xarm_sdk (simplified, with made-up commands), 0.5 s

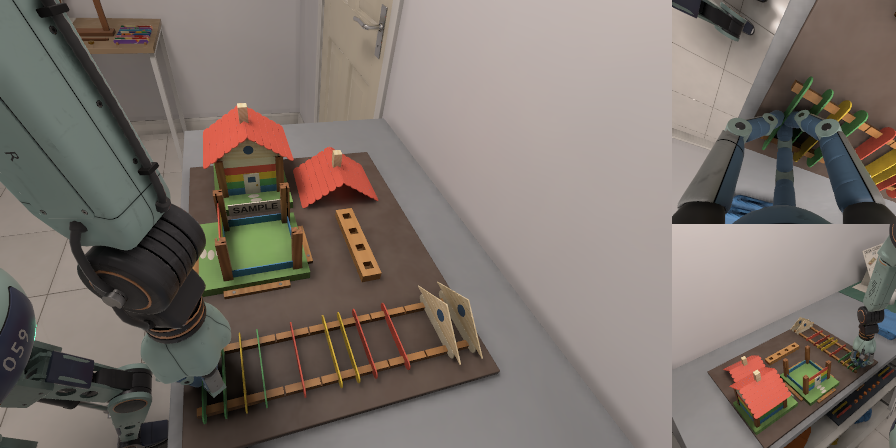R 323 -117 834, 0 -1 -100, 100 0 0, 0, tips 0 -8 147, 6 4 146, -5 4 146. Base. Camera 409 -334 1320, 25 67 -70, 96 -27 8
arm.set_servo_cartesian([323.3, -116.9, 834.0, 179.9, 0.5, 90.2])
arm.set_gripper_position(0)
arm.move_thumb(0.0, -7.9, 146.9)
arm.move_index(5.5, 4.4, 145.8)
arm.move_middle(-5.2, 4.3, 146.2)
base.move(0.0, 0.0, 0.0)

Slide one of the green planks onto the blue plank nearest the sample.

arm.set_servo_cartesian([324.2, -116.3, 877.1, 179.9, 0.5, 90.2])
arm.set_gripper_position(179)
arm.move_thumb(0.0, 17.5, 129.2)
arm.move_index(-22.5, -12.6, 120.8)
arm.move_middle(22.4, -13.4, 120.7)
